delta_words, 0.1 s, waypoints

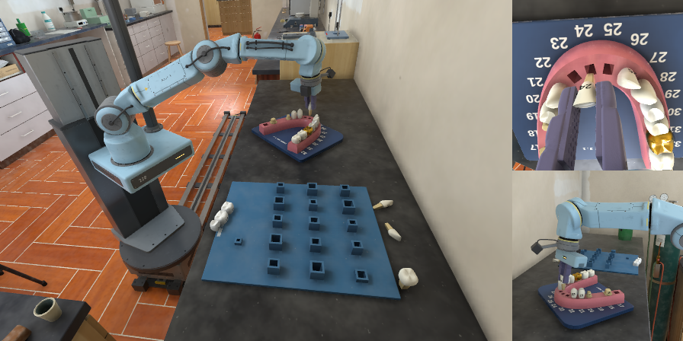R 183 391 887, 14 98 11, 71 -2 -70, 14. Camera 491, -4 61 79, 100 6 0

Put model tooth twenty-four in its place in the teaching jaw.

R left 1 down 12 away 1 tipaway 1 ccw 1 tipleft 2 close 13
